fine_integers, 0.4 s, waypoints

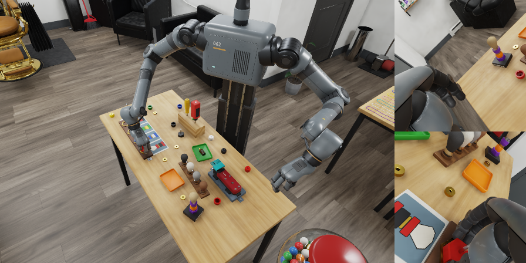R 375 -364 39, -6 -10 -99, 46 88 -12, 31, tips 17 21 124, 25 68 125, 6 68 124, -14 43 57. L 467 367 288, 0 0 -100, -76 64 0, 58, tips 17 -9 124, 27 -84 125, 6 -84 124, -13 -40 66. Base. Camera 1092 294 1064, -65 -30 -69, -43 90 1
37482,-36363,3945,-7480,-30139,1774,3090,1710,2089,12366,2546,6832,12466,560,6826,12438,-1354,4264,5670,46749,36719,28800,-13228,28439,7,5800,1693,-949,12355,2694,-8393,12462,560,-8406,12431,-1310,-4008,6640,0,0,0

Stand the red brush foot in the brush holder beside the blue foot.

37469,-36374,3721,-7540,-30418,243,1601,1817,3701,12060,2448,6061,12295,560,6101,12244,-1340,4225,5668,46757,36731,28790,-13229,28441,5,5807,1705,-957,12357,2682,-8412,12462,560,-8423,12434,-1329,-4005,6650,-1,0,-1
